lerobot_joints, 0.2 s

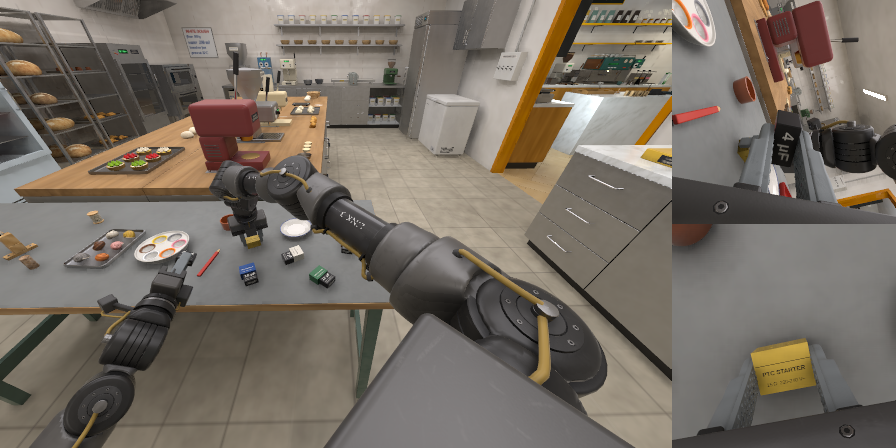R joints 95 11 -126 35 -62 19 -39, 753 -306 870, 24 -9 -97, -33 -94 0, 44. L joints 46 10 -62 92 9 -28 -80, 669 -95 979, 78 -63 0, -31 -39 87, 19. Torso joints 679. Camera 111 -63 1391, 56 -58 -59, -72 -69 0
{"right_j1.pos": 95.1, "right_j2.pos": 11.0, "right_j3.pos": -125.5, "right_j4.pos": 35.4, "right_j5.pos": -61.9, "right_j6.pos": 19.4, "right_j7.pos": -38.5, "right_grip.pos": 40, "left_j1.pos": 45.8, "left_j2.pos": 9.6, "left_j3.pos": -61.6, "left_j4.pos": 92.0, "left_j5.pos": 8.8, "left_j6.pos": -28.4, "left_j7.pos": -80.4, "left_grip.pos": 17, "t1.pos": 679.1}

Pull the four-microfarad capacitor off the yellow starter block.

{"right_j1.pos": 95.2, "right_j2.pos": 11.2, "right_j3.pos": -125.4, "right_j4.pos": 35.8, "right_j5.pos": -61.9, "right_j6.pos": 19.2, "right_j7.pos": -38.4, "right_grip.pos": 61, "left_j1.pos": 45.8, "left_j2.pos": 9.6, "left_j3.pos": -61.6, "left_j4.pos": 92.0, "left_j5.pos": 8.8, "left_j6.pos": -28.3, "left_j7.pos": -80.4, "left_grip.pos": 0, "t1.pos": 679.0}
